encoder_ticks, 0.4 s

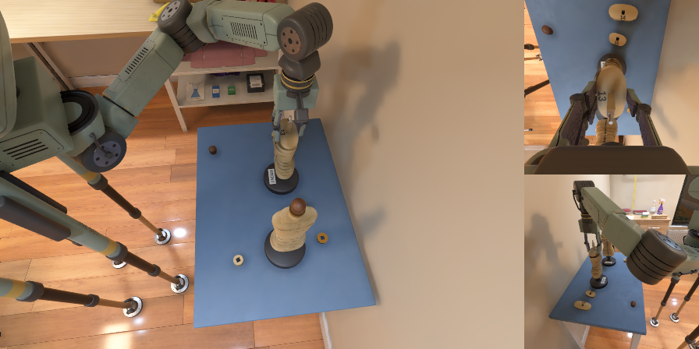R joints -27 110 70 95 67 108 39, 659 -195 1030, 0 1 -100, 92 -40 -1, 46. Torso joints 602. Base. Camera 395 -524 1518, 25 44 -86, 87 -49 1
1740,3302,2843,3124,2812,3272,2492,46,602,0,0,2048

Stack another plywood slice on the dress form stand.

1737,3292,2850,3138,2820,3261,2489,40,602,0,0,2048
